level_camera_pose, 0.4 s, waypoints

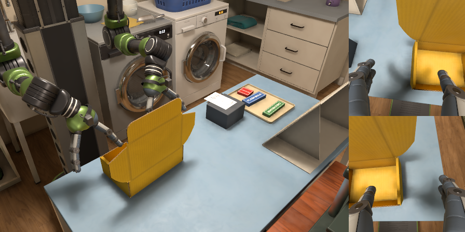R -233 604 629, 35 86 -36, -72 0 -70, 126, tips 0 -76 146, 12 74 147, -12 74 147. L -32 606 824, 35 87 -36, -72 1 -70, 126, tips 0 75 145, 12 -74 146, -12 -74 147. Base. Camera 737, 0 59 80, 100 1 0
R442651407535586464428500430126t500500500i500500500m500500500 L492651456535587464428501430126t500500500i500500500m500500500 B500500500

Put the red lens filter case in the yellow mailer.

R443648405535591476424513437114t500512500i500488500m500488500 L498651467539586467433502426113t500488500i500513500m500512500
